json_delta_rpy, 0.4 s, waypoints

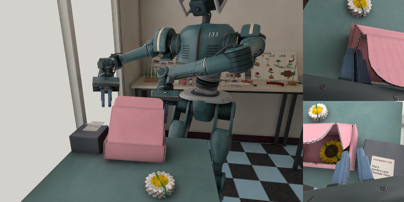R 523 -257 178, 60 46 -65, 66 -74 8, 14. L 457 -31 125, 66 26 -71, 41 -91 4, 2. Base. Camera 1087 266 431, -83 -46 -31, -48 88 -2

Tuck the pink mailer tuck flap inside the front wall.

{"right": {"position": {"x": 4.3, "y": 8.7, "z": 36.9}, "rotation": {"roll": -5.5, "pitch": -4.6, "yaw": 16.7}, "grip": 0.36}, "left": {"position": {"x": -0.2, "y": 3.6, "z": -1.6}, "rotation": {"roll": 0.5, "pitch": 0.3, "yaw": 1.0}, "grip": 0.00}, "base": {"forward": -0.1, "left": 0.1, "turn_left": 0.0}}
